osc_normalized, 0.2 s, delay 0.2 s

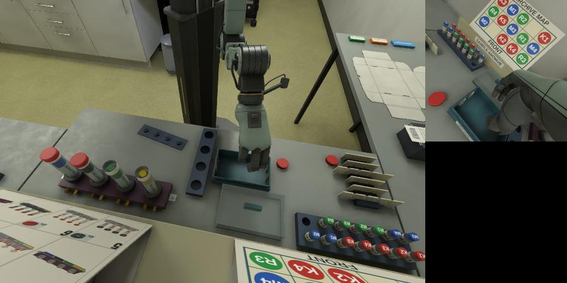R 457 -339 123, -1 -1 -100, 74 -68 0, 49, tips 20 22 149, 31 90 150, 8 90 149, -13 49 79. Base. Camera 572 -648 622, -38 43 -82, 73 68 2

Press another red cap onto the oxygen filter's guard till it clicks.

[0.143, 0.209, -0.124, -0.006, 0.009, 0.088, 0.14, 0.000, 0.000, 0.000, 0.000, 0.000, 0.000, 0.000, 0.000, 0.000, 0.000, 0.000, 0.000, 0.000, 0.000, 0.000]
